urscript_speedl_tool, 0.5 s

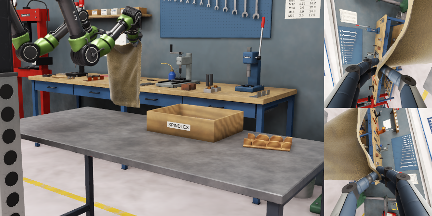R -133 17 2253, 12 25 96, 16 -96 22, 0, tips 0 -7 145, 12 4 147, -12 5 148. L -328 17 2395, 56 28 78, -16 96 -22, 0, tips 0 10 145, 12 -6 148, -12 -5 148. Base. Camera 458, 0 17 99, 100 0 0

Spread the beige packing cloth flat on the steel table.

speedl(in_tool([0.000, 0.000, 0.000, 0.00, 0.00, 0.00]), a=5) # right
rq_move(254) # right
set_thumb([0.000, 0.000, 0.000]) # right
set_index([0.000, 0.000, 0.000]) # right
set_middle([0.000, 0.000, 0.000]) # right
speedl(in_tool([0.000, 0.000, 0.000, 0.00, 0.00, 0.00]), a=5) # left
rq_move(255) # left
set_thumb([0.000, 0.000, 0.000]) # left
set_index([0.000, 0.000, 0.000]) # left
set_middle([0.000, 0.000, 0.000]) # left
set_base([0.000, 0.000, 0.000])
